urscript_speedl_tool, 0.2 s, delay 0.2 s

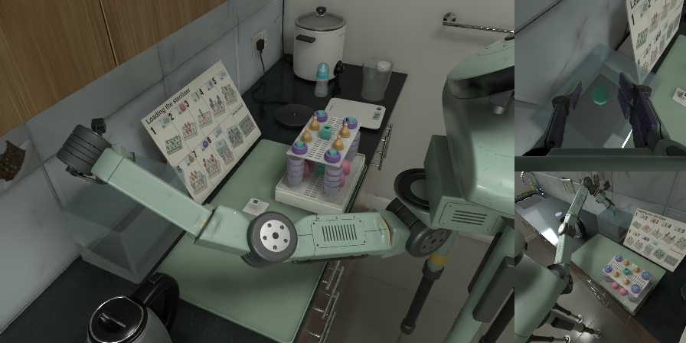R -341 583 733, -13 71 70, 98 0 19, 56. Base. Camera 1701, -1 64 77, 100 2 0

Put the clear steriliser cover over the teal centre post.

speedl(in_tool([-0.052, -0.001, 0.056, 0.00, 0.00, 0.00]), a=5)
rq_move(136)
set_base([0.000, 0.000, 0.00])
